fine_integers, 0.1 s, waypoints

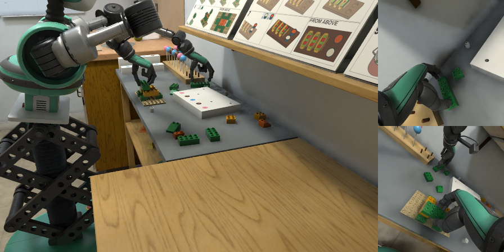R 391 83 895, 1 3 -100, 100 2 1, 25, tips 16 25 124, 23 66 125, 6 66 125, -10 43 56, -22 42 51. L 687 164 863, -1 -1 -100, -96 27 1, 67, tips 15 -6 124, 24 -88 125, 6 -88 125, -10 -41 66, -21 -39 60. Base. Camera 162 -1233 1267, 29 87 -40, 95 -32 -1
39083,8329,89481,-21865,-22365,-430,2519,1619,2538,12427,2324,6559,12550,556,6554,12469,-1006,4294,5595,-2188,4188,5081,68661,16358,86284,18889,-24926,26,6703,1517,-613,12427,2402,-8836,12526,593,-8798,12512,-1022,-4055,6649,-2108,-3876,5982,0,0,0

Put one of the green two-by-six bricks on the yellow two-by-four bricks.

39317,8299,89365,-22002,-22112,-505,1102,2083,6356,10817,2051,4330,11735,517,4828,11689,-1017,4320,5580,-2151,4189,5077,68656,16286,86284,18889,-24926,24,9600,1517,1187,12327,2402,-10436,12426,593,-10598,12512,-1027,-4064,6646,-2072,-3868,5985,1,56,7
